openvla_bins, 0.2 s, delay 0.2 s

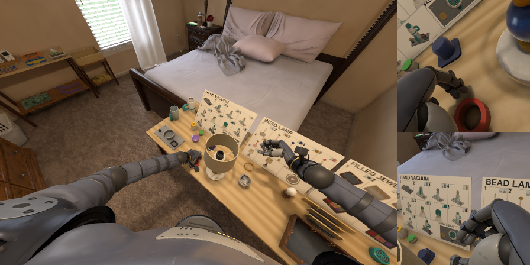R 290 74 606, -66 8 75, 51 -68 53, 22, tips 15 29 125, 21 65 125, 3 65 125, -13 66 122, -27 68 109. L -22 198 896, 0 61 79, -63 61 -47, 69, tips 15 -5 125, 24 -89 125, 6 -89 125, -10 -41 66, -21 -39 60. Base. Camera 857, 0 -61 -79

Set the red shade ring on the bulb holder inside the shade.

128 128 128 128 128 128 57 128 128 128 128 128 128 128 128 128 128 128 128 128 128 128 128 129 128 128 128 128 184 128 128 128 128 128 128 128 128 128 128 128 128 128 128 128 128 128 128
